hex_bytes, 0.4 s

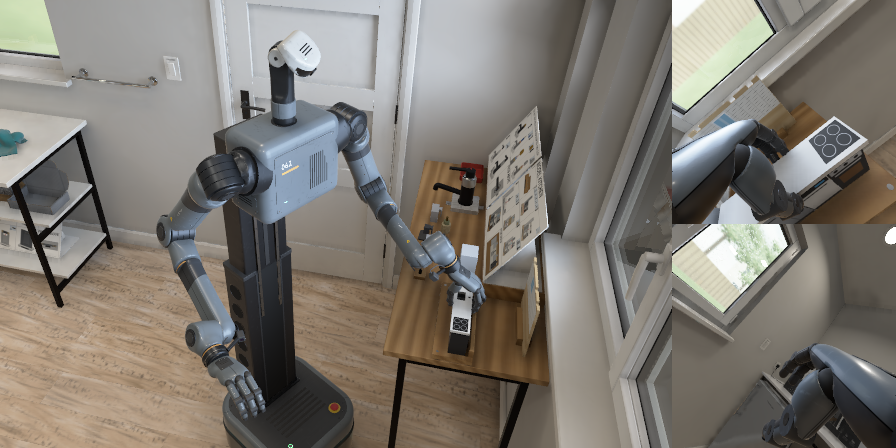R -178 1166 823, 42 70 -58, 41 -71 -57, 63, tips 17 7 124, 27 86 125, 6 86 125, -16 86 121. L 407 1262 1260, -1 100 0, -97 -1 26, 51, tips 16 -11 124, 26 -79 125, 6 -79 125, -15 -78 121. Base. Camera 2240, 1 61 80, 100 -2 0

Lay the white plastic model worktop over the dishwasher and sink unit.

8008008008008008005818008008008008008008008008008008008007C88018538138157E49DE800800800800800800800800800800800800800800800
